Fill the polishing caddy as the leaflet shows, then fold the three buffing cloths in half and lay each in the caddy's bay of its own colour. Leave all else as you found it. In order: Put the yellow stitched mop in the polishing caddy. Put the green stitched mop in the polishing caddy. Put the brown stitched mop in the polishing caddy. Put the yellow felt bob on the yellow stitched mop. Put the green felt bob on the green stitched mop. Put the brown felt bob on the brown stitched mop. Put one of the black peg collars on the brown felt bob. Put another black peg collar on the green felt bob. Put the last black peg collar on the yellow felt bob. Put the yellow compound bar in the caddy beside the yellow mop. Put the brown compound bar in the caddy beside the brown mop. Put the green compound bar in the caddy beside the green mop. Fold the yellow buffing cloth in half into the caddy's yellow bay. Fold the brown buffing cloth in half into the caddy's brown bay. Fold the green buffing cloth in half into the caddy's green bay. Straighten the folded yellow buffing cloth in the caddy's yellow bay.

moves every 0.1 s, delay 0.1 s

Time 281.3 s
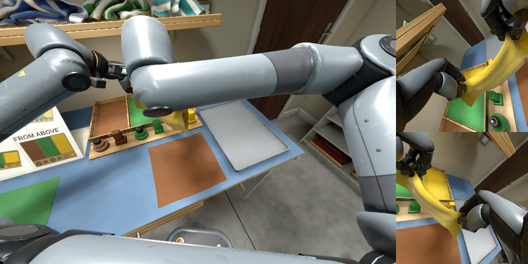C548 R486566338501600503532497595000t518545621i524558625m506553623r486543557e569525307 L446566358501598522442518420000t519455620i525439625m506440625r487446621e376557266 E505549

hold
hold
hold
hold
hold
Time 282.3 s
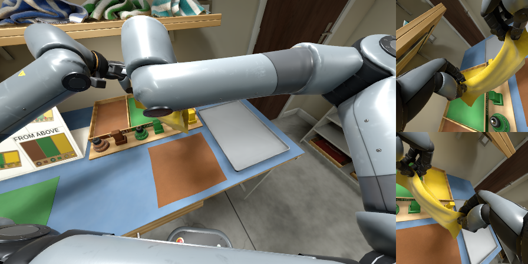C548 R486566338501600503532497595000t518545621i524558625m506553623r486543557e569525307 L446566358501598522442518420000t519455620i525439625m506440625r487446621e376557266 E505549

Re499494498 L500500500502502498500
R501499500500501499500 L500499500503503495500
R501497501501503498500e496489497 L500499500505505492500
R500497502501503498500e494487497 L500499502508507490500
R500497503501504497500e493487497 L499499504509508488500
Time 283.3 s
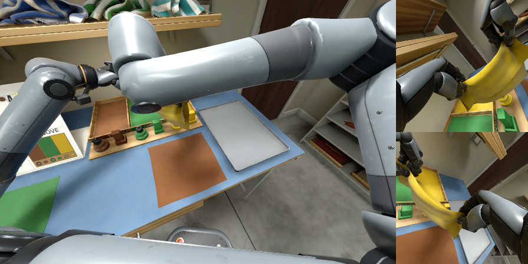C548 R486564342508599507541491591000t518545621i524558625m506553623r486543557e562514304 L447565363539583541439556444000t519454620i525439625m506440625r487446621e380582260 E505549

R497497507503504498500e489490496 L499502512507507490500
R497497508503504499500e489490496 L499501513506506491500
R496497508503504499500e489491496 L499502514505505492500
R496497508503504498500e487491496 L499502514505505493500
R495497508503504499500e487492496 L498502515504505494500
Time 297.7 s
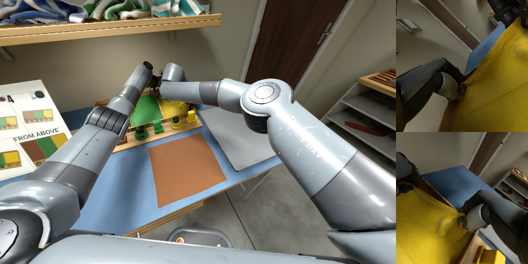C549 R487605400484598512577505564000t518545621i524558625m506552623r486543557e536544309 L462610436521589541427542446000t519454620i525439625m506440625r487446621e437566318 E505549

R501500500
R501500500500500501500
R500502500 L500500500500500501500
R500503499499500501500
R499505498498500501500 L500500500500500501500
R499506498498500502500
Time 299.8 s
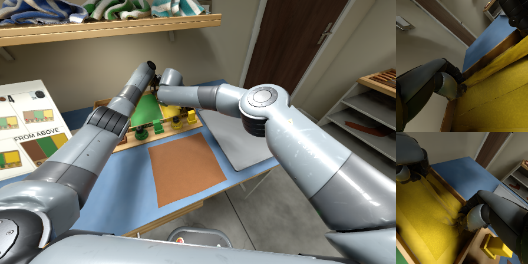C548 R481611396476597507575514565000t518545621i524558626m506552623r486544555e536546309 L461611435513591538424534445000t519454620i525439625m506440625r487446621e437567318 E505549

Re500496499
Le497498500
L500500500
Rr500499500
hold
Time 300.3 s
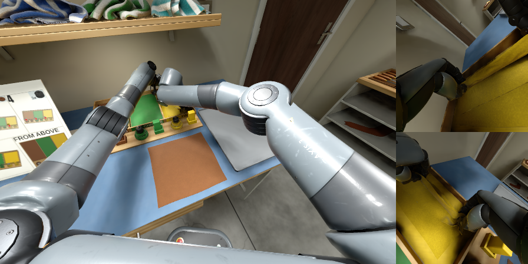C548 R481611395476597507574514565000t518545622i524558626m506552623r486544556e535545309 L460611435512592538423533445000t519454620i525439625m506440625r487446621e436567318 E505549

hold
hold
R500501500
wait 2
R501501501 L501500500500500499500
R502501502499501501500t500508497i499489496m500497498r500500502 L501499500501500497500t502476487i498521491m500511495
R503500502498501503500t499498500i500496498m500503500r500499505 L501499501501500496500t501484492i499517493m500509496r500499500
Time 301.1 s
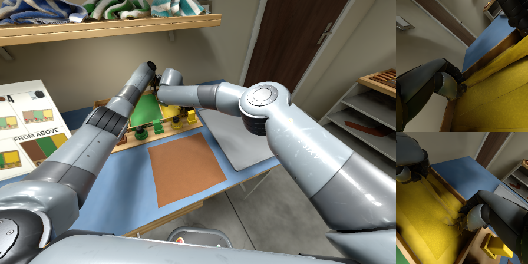C548 R481611396476597507575514565000t518545622i524558626m506552623r486543556e535545309 L461611435513591539424534445000t519454620i525439625m506440625r487446621e436567318 E505549

R503500502497501503500t499492502i500499499m500505501r500498509 L500499501502499495500t499500500i499508498m500503499r500495500
R505500503497502503500t498485502i501506499m500511501r500498508 L502498501502499494500t498516503i500496500m500495500r499491500
R505500503498502502500t499489502i500503500m500506502 L501499501502499494500t498513503i500500499m500499500r499494500
R505499503499501501500t499490501i501507500m500511502 L503497501502500496500t498519502i501493500m500493500r499492500
R506498504t500498500i500502500r500500501 L505499501501500497500t499506501i500498500m500499500r500497500
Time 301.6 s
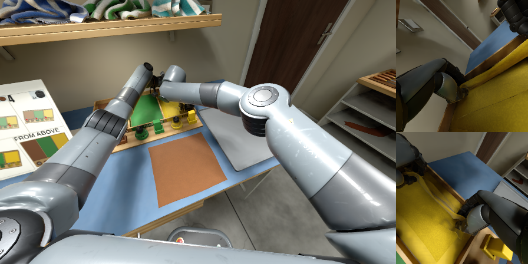C548 R482611397471596503575521562012t517531624i525562625m506557624r487540566e536546309 L462610436522588542428544446015t517469623i525438624m506437625r486438621e435569317 E505549

R507497504t500494500i501506500m500517501 L506499502501500498500t500507500i501494500m500494500r499493500
R508497504501501498500t501500500i500501500m500514502 L506498502501500498500t500501500i500498500m500498500r500497500
R509496504501501497500t500494500i501505500m500520502 L506497502501501498500t500505500i501494500m500494500r499494500
R509496504502501497500t500499500i500501500m500518503 L506497502t500501500i500498500m500498500r500498500
R508496504502500498500t500494500i501506500m500523502 L506496502501500499500t500504500i500496500m500496500r500496500
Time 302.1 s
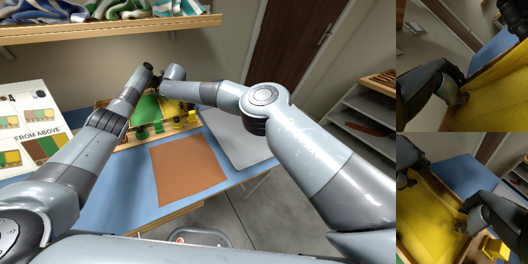C548 R483609397474596505576518562023t517526624i525568625m506564622r487540567e536545309 L465608437526586544430548447029t517476624i526431624m506431625r485430621e438567318 E505549

R508495504502500497500m500523502 L506496501
R507495504502500497500m500524502 L504497500500500499500
R506496504503500497500m500522502 L503496500i500499500m500499500
R503498502503500497500m500515502 L502497501500501499500
R501497502503499497500 L500496500
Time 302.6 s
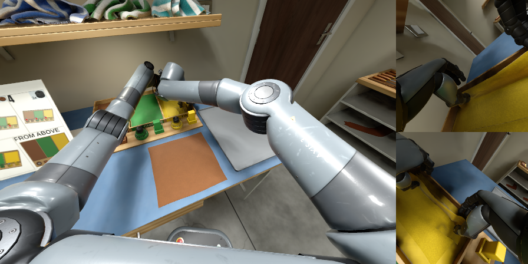C548 R484606398479597509576511564036t517522624i526572625m506578623r487540567e535544309 L467606437528585544431550448033t516478624i526428624m506428625r485428621e436568318 E505549

R501495502503499496500m500510503 L501495500
R502494503504499496500m500508503 L502495499500501499500
R501492503505499496500m500506502 L502495499
R499494500505498496500m500500501 L501495499500501499500
R497494499505497495500m500490499 L501495499
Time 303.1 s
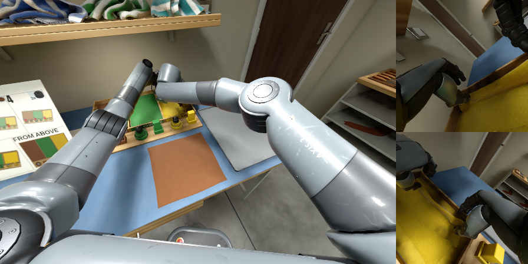C549 R483604398484598514575503566041t517522624i526572625m506585627r487540567e534543309 L467604436530585544430551449034t516478624i526428624m506428625r485428621e435569317 E505549

R497494500504498495500m500488498 L501494499500501500500
R497495500504498495500 L501495499499502500500
R499496500504498496500m500495499 L502495499
R499497500503498497500 L503496499500501499500
R500497500503499498500 L501498499500501500500
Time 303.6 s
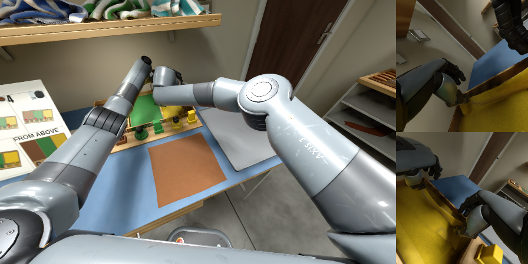C548 R482601398492597521572491569034t517522624i526572625m506572625r487540567e533541308 L468601436531585542430551450034t516478624i526428624m506428625r485428621e435567318 E505549

L501498500
hold
hold
R501500500
Ri500501500
Rt515507500i501511501m500505501r500500501
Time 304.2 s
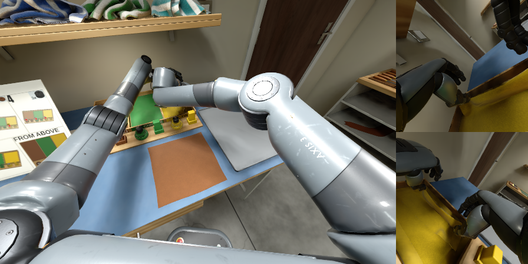C549 R483601398493597523572489569034t517522624i526572625m506572625r487540567e534541309 L468601436532585542429551451034t516478624i526428624m506428625r485428621e436566318 E505549

Rt540525493i503533496m500522503r500499516
Rt551545477i505552486m500556495r499526547
Rt537559462i506555474m500569480r494577546
Rt501561456i504538476m500554475r492597516
Rt487540470i502517486r493574488
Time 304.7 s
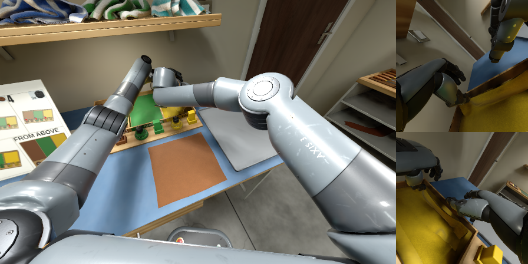C549 R483601398493597523572489569044t575573596i532631608m506636616r484587621e534541308 L468601436532585542429551451034t516478624i526428624m506428625r485428621e436566318 E505549

Rt490515489i500504496m500504497
Rt496499502i499489510m500490509r499510492
Rt497486511i496461526m500451521r502483510
Rt488473513i493429527m500410500r507431512
Rt476461508i492422513m500412467r508406480
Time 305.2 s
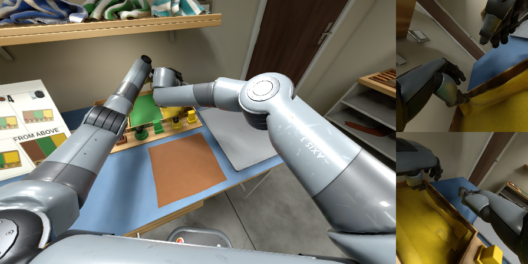C549 R483601398493597523572489569009t560593582i530618618m506618623r480628610e534541308 L468601436532585542429551451034t516478624i526428624m506428625r485428621e436566318 E505549

Rt467459497i495447501m500446451r506426455
Rt474469493r502469454
Rt487485494i499493498
Rt491493496i500499500m500499496r500500492
Rt492497496r500500497 Li500499500
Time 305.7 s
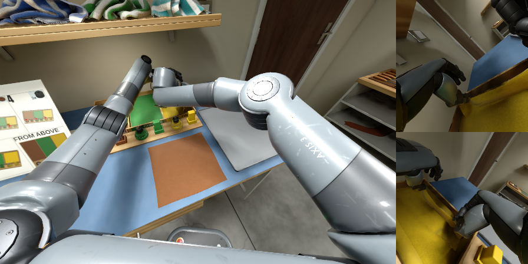C548 R483601398493597523572489569000t528546584i524549624m506544576r487540568e534541309 L468601436532585542429551451034t516478624i526428624m506428625r485428621e436566318 E505549

Lt515495500i501489501m500495501r500499500
Rt499500498i500499500 Lt541474493i503468497m500474503r499487502
Lt551454477i505448486m500453499r497462499
Rt499501498 Lt537439461i506445474m500438485r495445488
Rt499501498 Lt501439456i504461476m500449478r495445476
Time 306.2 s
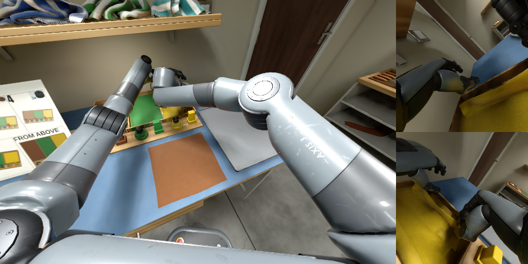C549 R483601398493597523572489569000t526543582i524548624m506544575r487540567e534541308 L468601436532585542429551451041t572437604i531377613m506381625r482391620e436566318 E505549

Rt499501498 Lt487460471i502482485m500468479
Lt490486490i500497497m500491492r499490492
Rt499501499 Lt496501502i499511510m500507505
Lt496515510i496539526m500543520r502522513
Rt499501499 Lt487527512i493570526m500586503r507569512
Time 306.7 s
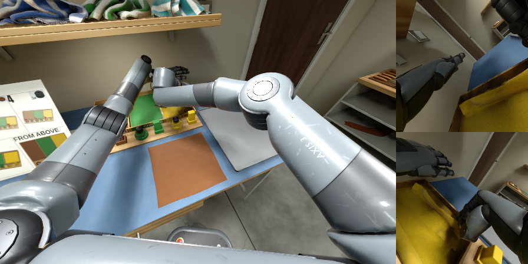C549 R483601398493597523572489569000t525543581i524547624m506544575r487540567e534541308 L468601436532585542429551451023t562401578i532366605m506358611r479362604e436566318 E505549

Lt476540507i492579513m500590466r508593479
Lt467543496m500558455r506572455
Lt476530495i498528495m500519468r502531454
Lt486515495i499508498
Lt490504493i500497501m500501494r500500492
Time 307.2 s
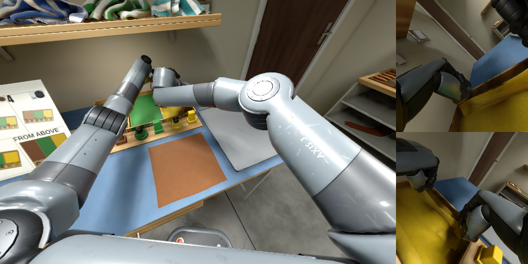C548 R483601398493597523572489569000t524543581i524547624m506544575r487540567e534541309 L468601436532585542429551451000t535451586i523460621m506456580r487460570e436566318 E505549

Lt490505495m500500495r500500497
R500500499499500500500 L498500499500501501500t490505496i500495502m500500496
R499501497 L496500497499501502500t491504495i501491504
R499503496498500501500 L492501496498501503500t491504496i501491504
R499504495497499501500 L490504495498501505500t491504495
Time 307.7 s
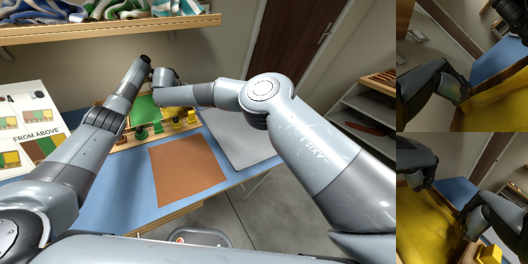C549 R482601398493597522572490569000t524543581i524547624m506544575r487540567e534541308 L467601435530586541428549451000t535453586i523465618m506456575r487460567e435566318 E505549

R498505494497499501500 L489505495497502506500t491504496
R498507495497499501500 L488506495497502507500t492504495
R498508496497499501500 L489506495497502507500t492505495i501488506
R497509496497499501500 L490509495497501508500t492505496i501484508
R496510497498498501500 L492509496497501508500t492504496i501488506
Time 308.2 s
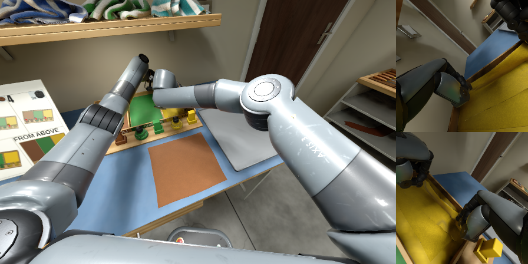C548 R481605395491598516571495571000t524543581i524547624m506544575r487540567e535542309 L460604432521591535421537451000t532457584i523459621m506456575r487460567e434565318 E505549

R496511498498497501500e500502499 L493510496498501507500t497500497i500495502
R497511499498496501500 L495511497498501507500t498499498i500499500
R497510499499496501500 L495511497498501507500t498499498
R498509499499496501500 L497508498499501505500t498499499
R499506500500497500500 L499506499500500503500t499499499i500501500
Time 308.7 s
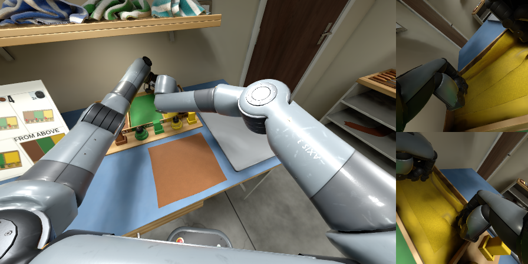C549 R479612394488599512566499575000t524543581i524547624m506544575r487540567e535544309 L456611430508595532416524451000t525458581i524451624m506456575r487460567e435565318 E505549

R499503500500498500500 L499504499t499499499i500503499
L499501500500500501500i500502500
hold
R501499500 Lt499499500
hold
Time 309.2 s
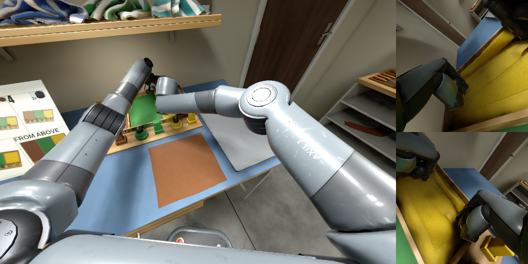C548 R479613394488599511564499577000t524543581i524547624m506544575r487540567e535545309 L456612430507595532416522451000t524457581i523453624m506456575r487460567e435565318 E505549

R500500499 L500501499
R499501499 L499501499
R499501499 L498501499
R499502499 L498501499
L498502499
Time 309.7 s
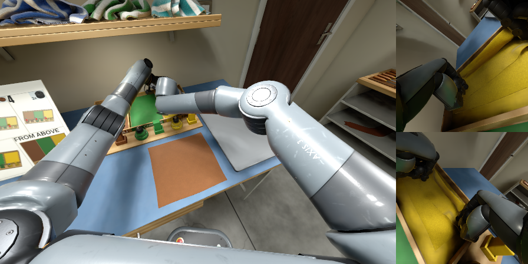C549 R479613394488599511564499577000t524543581i524547624m506544575r487540567e535545309 L455612430507595532416522451000t523457581i523453624m506456575r487460567e434566318 E505549

R500501499 L498502499
hold
hold
Ri500499500
R500501499
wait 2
R499501499 L500501500
R498500499
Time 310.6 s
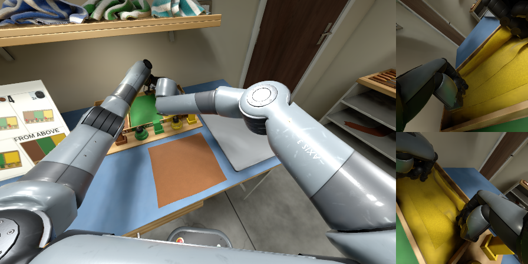C548 R479613393488599512564499577000t524544580i524548624m506544575r487540567e535545309 L455613430507595532416522451000t523457581i523453624m506456575r487460567e433566317 E505549

L500501500
R497500499i500498499 L499501499
R496500499
R496500499500499500500
R497500499 L499501500
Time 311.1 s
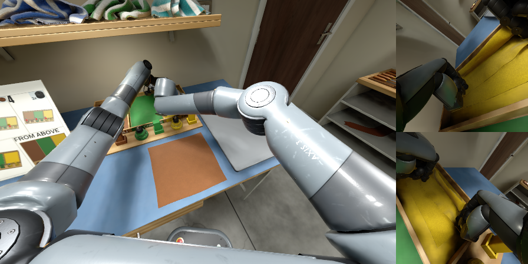C548 R477613393488599511564499577000t524544580i523546623m506544575r487540567e534545309 L455613430507595532416522451000t523457581i523453624m506456575r487460567e433567317 E505549

R497500499500499501500 L499501500
R496500500501498501500 L498500500
R496500500501497501500 L498500500500499501500
R496500499500497501500 L498501500
R496500499500497501500
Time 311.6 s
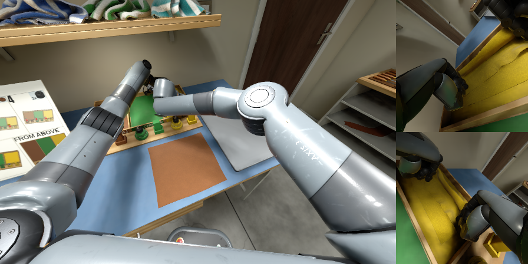C548 R475613393486598512561499579000t524544580i523546623m506544575r487540567e535545309 L454613430506595532416522451000t523457581i523453624m506456575r487460567e432568317 E505549

R496500499500497501500 L498500500
R496500499500497501500
R496500499501496501500 L498501500500500501500
R496500499501496501500
R497500499500497501500 L499501500500499501500
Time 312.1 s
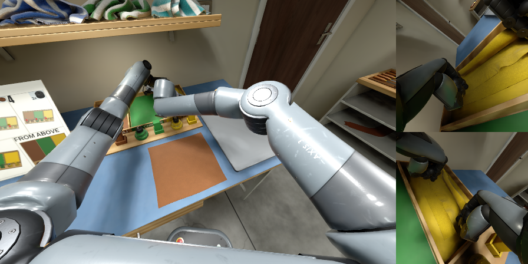C548 R473613392484598511557500582000t524544580i523546623m506544575r487540567e536545309 L453613430505595532416521451000t523457581i523453624m506456575r487460567e432567317 E505549

R498500500
hold
hold
hold
R499500500500499500500 L499501500
R499500499 L498501500
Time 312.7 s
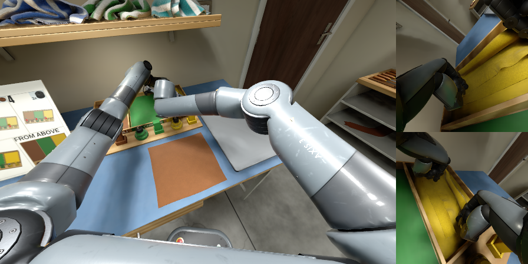C548 R472613392482598511554500584000t524544580i523546623m506544575r487540567e536545310 L453613430504595532416521450000t523457581i523453624m506456575r487460567e432568317 E505549

R498500499500499501500 L497501500
R497500499500498501500 L497500500
R497501498500498501500 L497500500
R496500498500498501500 L496501500500500501500
R496500498501498501500e500496500 L496500500
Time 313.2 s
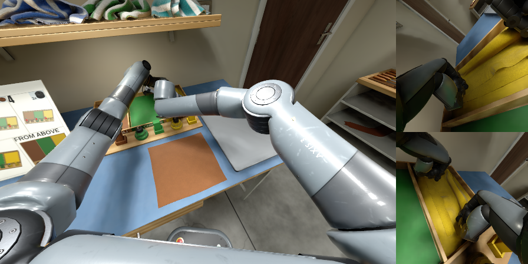C548 R471613391481598510552501586000t524544580i523546623m506544575r487540567e537545310 L451613430504595532416520450000t523457581i523453624m506456575r487460567e431568317 E505549

R497500498501498501500 L496500500
R497500498500497500500 L496500500
R496500498500497500500 L497500499
R496500498500498501500 L497500499500499501500
R496500498500498501500 L496500500
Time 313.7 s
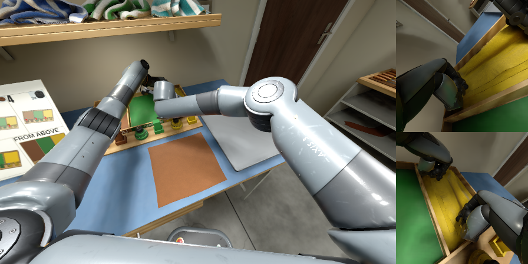C548 R468613390479597510547501588000t524544580i523546623m506544575r487540567e538543310 L449613429503595532416520450000t523457581i523453624m506456575r487460567e430568316 E505549

R496501498500498501500 L496500500i500501499
R497501498500498501500 L496500500
R497500498500498501500 L496501500i500500499
R497500498500498501500 L497500500i500499500
R498501499500498500500 L498500500
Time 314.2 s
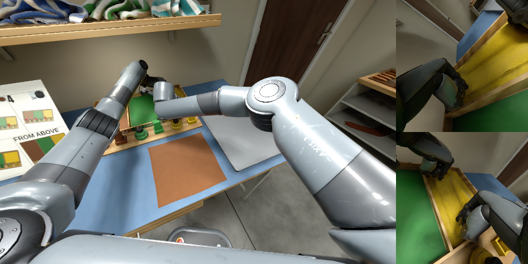C548 R466613389477597510544502590000t524544580i523546623m506544575r487540567e539543310 L447613429502595532416519449000t523457581i523453624m506456575r487460567e429568316 E505549

R499501500 L498500500
R499500499 Li500498500
R499500499
Li500497500
hold
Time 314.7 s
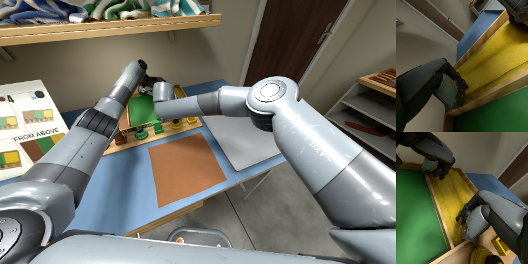C548 R466613389477597509543501590000t524544580i523546623m506544575r487540567e539543310 L447613429502595532416519449000t523457581i523453624m506456575r487460567e429568316 E505549

Li500496501
hold
R500500500500500501500
R500498500500502502500i500501500 L500499500501498499500i500496501
R501496500499504503500 L500496500501496497500
R501492501498507504500i500499500 L499492499502495494500i500498501
R502488501497509505500 L500487499502493491500i500499500
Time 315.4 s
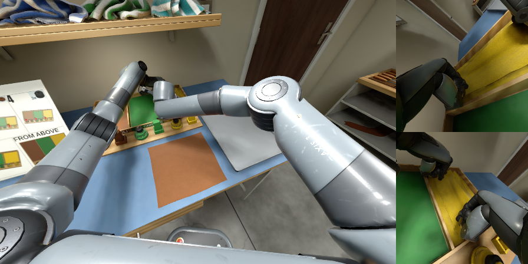C549 R466612388474596509546504588000t524544580i523546623m506544575r487540567e539543310 L447612429504594533419522446000t523457581i524452624m506456575r487460567e427570315 E505549

R503485500497510505500 L500485499502493490500i500501500
R504483501496509504500i500501500 L501483499503494491500i500502499
R504482501497505503500 L501482499503496492500
R505480499497502502500e506488500 L502480497502499493500i500501500
R509477494497500500500e512482500 L508477489501501494500e486505492
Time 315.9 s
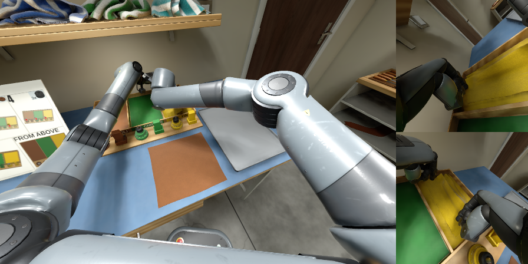C549 R468602389468594507558514580000t524544580i523547623m506544575r487540567e541539310 L448602429517591538430538440000t523456581i523453624m506456575r487460567e420577310 E505549

R514474489497499499500e518480500 L513476481501502494500i500501500e482509487
R516474483496498498500e522479499 L516475474500503493500i500501500
R519475480496498496500 L518475469498504493500
R520479478496497496500 L518479468497504494500
R520483477495497496500 L516483470497503496500
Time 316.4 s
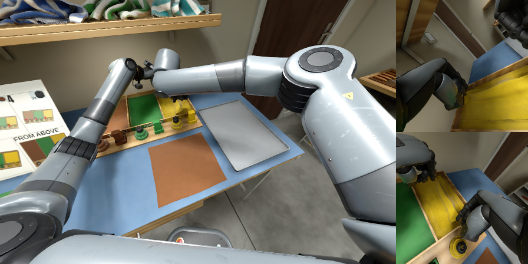C548 R477589380472596500556516581000t524544580i523547623m506544575r487540567e553528309 L457589415529589536432546443000t523456581i523453624m506456575r487460567e410583302 E505549

R521486476494497496500 L514488471496503496500
R523489474494496496500 L511490472496502496500
R526491473493494496500 L508491471495501497500
R527492473493493496500e528487491 L507491469495501497500
R529493473493493495500 L505493468495501497500
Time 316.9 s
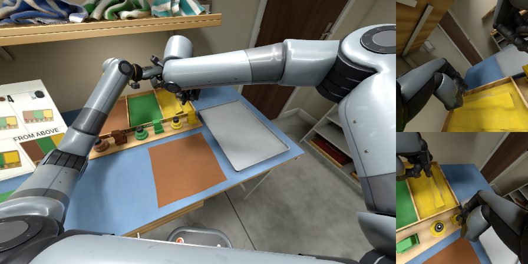C549 R489583367478597489551521583000t524544580i523547623m506544575r487540567e565522307 L463584401535589529433546441000t523456581i523453624m506456575r487460567e405586296 E505549

R529494474493493495500 L504494468495500497500
R528496476493493496500 L504495468496499498500
R527497479494493496500 L504496469496498498500
R525498481495493497500 L505498471496498499500
R523499483496493498500 L506499472496498499500
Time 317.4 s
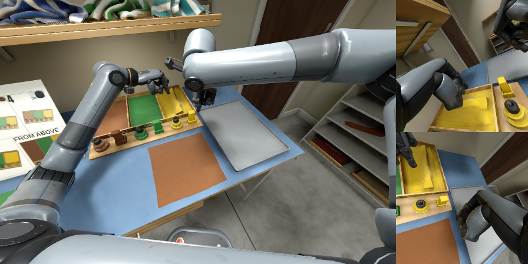C548 R505581352488596476541527587000t524544580i523547623m506544575r487540567e582518300 L465581382538589523437544436000t523456581i523453624m506456575r487460567e397591285 E505549

R521500485496494498500 L507500473496498500500
R520500486496494498500e516496489 L507501474495498502500
R520500487496494498500 L507500474494498503500
R519500487496494498500 L507500474493498503500
R519500487497494498500 L508500475492497504500
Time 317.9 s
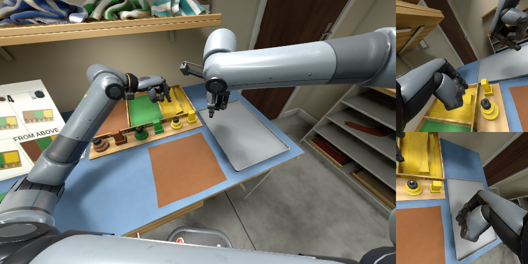C548 R516581344494595468531532589000t524544580i523547623m506544575r487540567e592517294 L469581367535592516439535429000t523456581i523453624m506456575r487460567e394591279 E505549

R518500488497494498500 L508500475492497505500
R517500489497494498500 L508499476491497506500
R517500490497494499500 L509500476490497507500
R516500491498494499500 L509500477489497507500
R515500491498494499500 L509499478488497508500
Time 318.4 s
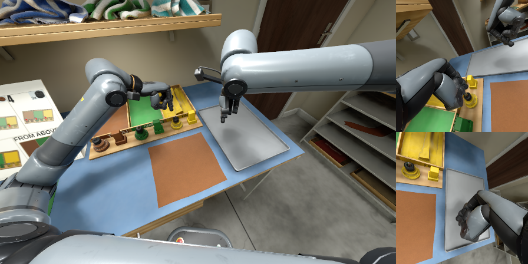C548 R526581338501593463522536591000t524544580i523547623m506544575r487540567e600518287 L473581353523597501441515420000t523456581i523453624m506456575r487460567e391586281 E505549

R514500492498494499500 L509499479488497509500
R514500492498494499500 L509500480487497509500
R513500493498494500500 L509500481487496509500
R512501494499494500500 L509500483487496510500
R510500495499495500500 L509500485487496510500
